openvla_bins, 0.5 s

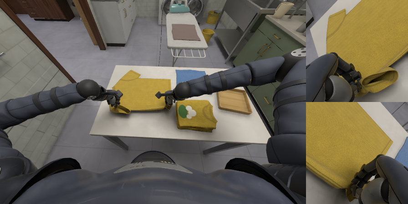R 93 19 637, -1 70 71, -17 -70 69, 0, tips 16 46 121, 20 59 125, 4 58 125, -12 54 122, -28 55 109. L -209 23 582, -2 72 70, -12 69 -71, 0, tips 14 -49 121, 22 -57 126, 4 -51 123, -12 -49 122, -28 -51 110. Base. Head 0 57. Camera 593, 0 -54 -84

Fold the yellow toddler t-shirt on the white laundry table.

129 117 127 110 134 134 0 128 128 128 128 128 128 128 128 128 128 128 128 128 128 128 130 98 132 111 122 122 0 128 128 128 128 129 128 128 128 128 128 128 128 128 128 128 128 128 128 128 128
